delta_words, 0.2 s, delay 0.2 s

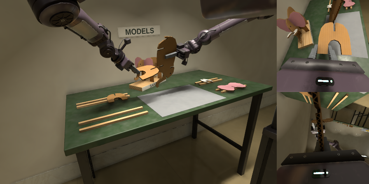R 144 114 846, -87 14 -46, 49 30 -82, 6. L -27 174 813, 56 63 54, 47 29 -83, 34. Base. Camera 363, -2 35 94, 100 7 0

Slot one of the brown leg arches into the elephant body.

R right 0 close 6 L right 13 up 3 away 7 cw 1 close 13
